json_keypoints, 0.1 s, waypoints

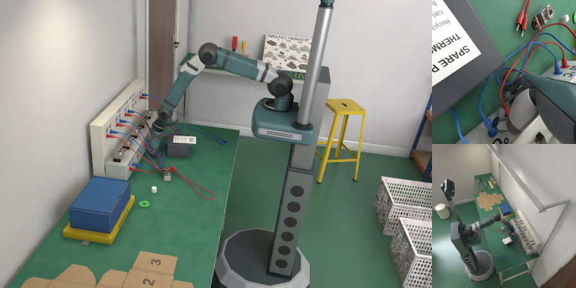R 654 23 831, 49 -53 -69, -6 77 -64, 13, tips 17 27 107, 17 67 108, 6 43 74. Base. Camera 31 1718 1824, 15 -87 -47, -97 -21 8
{"arm": {"points": [595.8, 87.1, 913.4, 655.3, 10.2, 841.3, 653.4, 35.7, 820.1], "thumb": [17.2, 26.9, 106.5], "index": [17.3, 67.1, 107.6], "middle": [6.1, 43.3, 74.1]}, "base": [0.0, 0.0, 0.000]}

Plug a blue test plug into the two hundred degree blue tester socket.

{"arm": {"points": [595.8, 87.1, 919.5, 655.4, 10.3, 847.2, 653.3, 35.6, 826.2], "thumb": [17.3, 27.2, 106.2], "index": [17.1, 66.8, 107.5], "middle": [6.1, 43.4, 74.3]}, "base": [-0.1, 0.0, 0.000]}
